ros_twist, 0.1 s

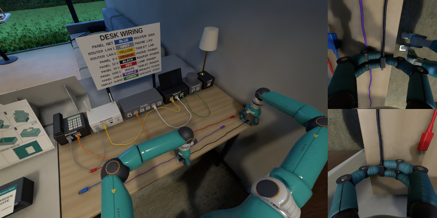R 420 -642 2, -1 0 -100, 100 -1 -1, 8, tips 0 -15 130, 12 11 131, -12 11 131. L 421 -136 0, 0 -1 -100, -100 0 0, 9, tips 0 15 130, 12 -11 131, -12 -12 131. Base. Camera 164 110 754, 61 -33 -72, -50 -87 -1

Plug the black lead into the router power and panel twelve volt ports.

right_twist: {linear: {x: 0.001, y: 0.000, z: 0.015}, angular: {x: 0.00, y: 0.00, z: 0.00}}
right_gripper: {position: 0.000}
right_thumb: {thumb_x: 0.000, thumb_y: 0.049, thumb_z: -0.039}
right_index: {index_x: 0.000, index_y: -0.053, index_z: -0.029}
right_middle: {middle_x: 0.000, middle_y: -0.043, middle_z: -0.029}
left_twist: {linear: {x: 0.003, y: 0.000, z: 0.018}, angular: {x: 0.00, y: 0.00, z: 0.00}}
left_gripper: {position: 0.000}
left_thumb: {thumb_x: 0.000, thumb_y: -0.059, thumb_z: -0.039}
left_index: {index_x: 0.000, index_y: 0.053, index_z: -0.028}
left_middle: {middle_x: 0.000, middle_y: 0.052, middle_z: -0.028}
cmd_vel: {linear: {x: 0.000, y: 0.000}, angular: {z: 0.00}}
